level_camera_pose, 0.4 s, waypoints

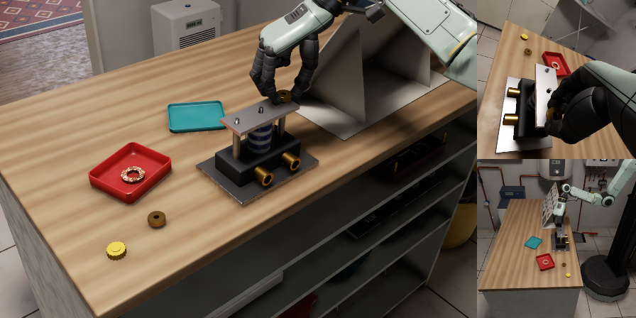R 96 479 808, 1 100 -1, -98 1 -20, 20, tips 19 37 149, 31 75 150, 8 77 150, -13 49 74. Camera 628, 1 62 79, 100 -2 0
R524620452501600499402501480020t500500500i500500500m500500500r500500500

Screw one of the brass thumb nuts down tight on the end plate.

R524620452500600500408501538005t503523492i498489496m499488495r500501495
